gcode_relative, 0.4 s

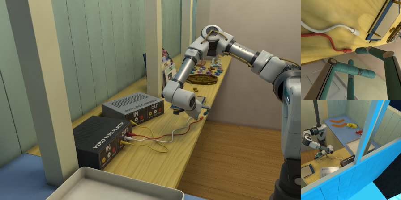R 413 -256 28, -12 -80 -59, -8 -58 81, 48, tips 0 52 156, 17 9 199, -17 10 200. Camera 237 888 553, 35 -87 -36, -93 -36 -3

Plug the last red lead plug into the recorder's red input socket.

G91 G1 X0.1 Y0.2 Z-2.9 A0.0 B0.0 C0.0 S48.0
